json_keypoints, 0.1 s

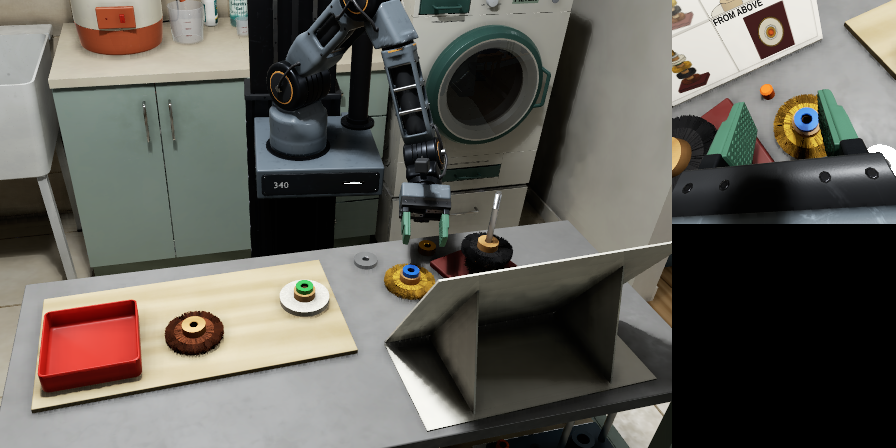R 512 208 101, 89 -15 -43, -16 -99 1, 60. Camera 1489 -114 814, -82 12 -57, 12 99 4
{"arm": {"points": [404.4, 226.1, 152.4, 517.9, 247.7, 101.0, 505.2, 169.2, 101.7]}}

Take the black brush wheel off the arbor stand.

{"arm": {"points": [375.4, 254.9, 176.0, 486.3, 287.3, 124.6, 481.2, 207.9, 125.2]}}
